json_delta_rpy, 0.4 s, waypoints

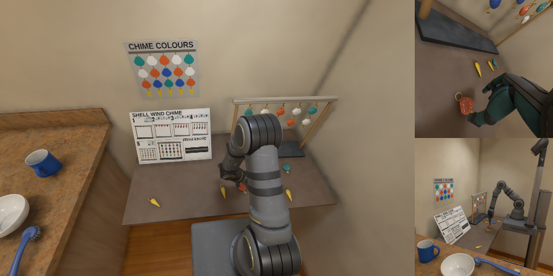R 368 -74 56, -11 -4 -99, 32 -95 0, 33, tips 12 8 104, 12 70 105, 6 37 62. Base. Head -7 49. Camera 18 150 820, 66 -8 -75, -12 -99 0

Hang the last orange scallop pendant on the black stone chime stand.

{"arm": {"position": {"x": -1.0, "y": -0.3, "z": -44.0}, "rotation": {"roll": 0.5, "pitch": -0.1, "yaw": 0.0}, "thumb": {"thumb_x": -0.1, "thumb_y": 0.1, "thumb_z": 0.0}, "index": {"index_x": 0.0, "index_y": -0.1, "index_z": 0.0}, "middle": {"middle_x": 0.0, "middle_y": 0.0, "middle_z": 0.1}}, "base": {"forward": 0.0, "left": 0.3, "turn_left": 0.0}}
